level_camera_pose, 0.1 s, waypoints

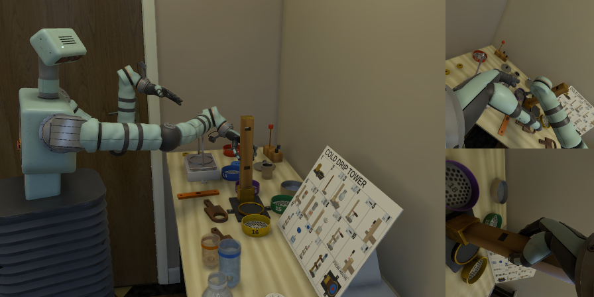R 83 588 1490, 17 65 -74, 98 -1 22, 37, tips 10 18 104, 17 68 108, 3 67 105. L -200 404 1645, 62 25 -75, -64 -40 -66, 81, tips 13 10 103, 18 -89 104, 3 -90 105. Base. Camera 1570, 0 35 94, 100 0 0
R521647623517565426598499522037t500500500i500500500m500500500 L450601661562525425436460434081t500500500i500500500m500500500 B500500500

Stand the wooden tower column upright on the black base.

R521647622516566427597501522023t506530490i500490499m501482496 L451601661561525425436460434081
